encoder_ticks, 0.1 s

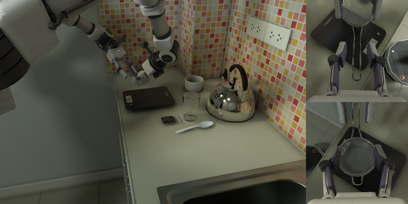R joints 111 3 81 -109 47 -140, 652 -117 120, 15 70 -70, 98 -21 0, 63. L joints 93 -11 40 58 -71 58, 669 -37 115, -18 -78 -60, -97 22 1, 40. Torso joints 765. Camera -71 -660 537, 71 48 -51, 55 -84 -2
3309,2078,2972,809,2587,459,63,3105,1928,2503,2710,1246,2704,40,765

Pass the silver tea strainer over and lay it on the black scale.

3309,2079,2972,809,2587,459,53,3101,1928,2496,2708,1244,2708,1,765
